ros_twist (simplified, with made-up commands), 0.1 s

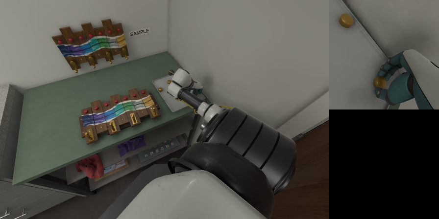R 310 -607 22, -14 1 -99, -13 -99 0, 20, tips 15 28 125, 24 64 125, 6 63 126, -10 40 60, -21 40 54. Base. Head -48 54. Camera 40 -60 685, 40 -43 -81, -74 -67 0

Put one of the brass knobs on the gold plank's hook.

twist: {linear: {x: 0.059, y: 0.033, z: 0.076}, angular: {x: 0.01, y: 0.00, z: 0.44}}
gripper: {position: 0.005}
thumb: {thumb_x: 0.000, thumb_y: 0.000, thumb_z: 0.000}
index: {index_x: 0.000, index_y: 0.000, index_z: 0.000}
middle: {middle_x: 0.000, middle_y: 0.000, middle_z: 0.000}
ring: {ring_x: 0.001, ring_y: 0.009, ring_z: -0.015}
little: {little_x: -0.003, little_y: 0.010, little_z: -0.010}
cmd_vel: {linear: {x: 0.000, y: 0.000}, angular: {z: 0.00}}
head: {pan: 0.00, tilt: 0.00}
